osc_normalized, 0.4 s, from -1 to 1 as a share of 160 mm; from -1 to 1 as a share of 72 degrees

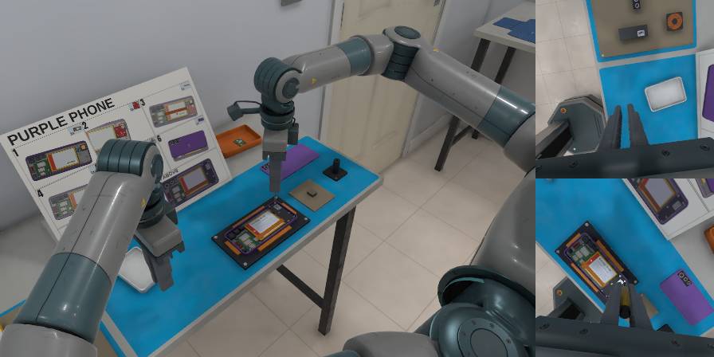R 558 40 931, 0 0 -100, 65 -76 0, 14. L 513 372 940, 0 0 -100, 100 -2 0, 13. Base. Camera 83 537 1545, 53 -53 -66, -70 -71 0

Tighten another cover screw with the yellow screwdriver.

[0.001, -0.001, -0.035, -0.001, 0.001, -0.412, 1.00, 0.000, 0.000, 0.000, 0.000, 0.000, 0.000, 0.80, 0.000, 0.000, 0.000]
